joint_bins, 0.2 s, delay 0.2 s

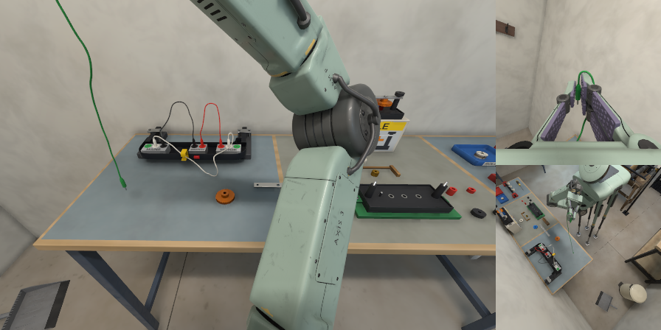R joints 28 117 -32 103 63 -67 -146, 608 299 587, 70 70 12, 65 -71 28, 9. Torso joints 549. Base. Head 0 38. Camera 242 0 442, 79 0 -61, 0 -100 0

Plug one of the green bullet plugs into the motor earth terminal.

128 128 128 128 128 128 128 0 128 128 128 128 128 128
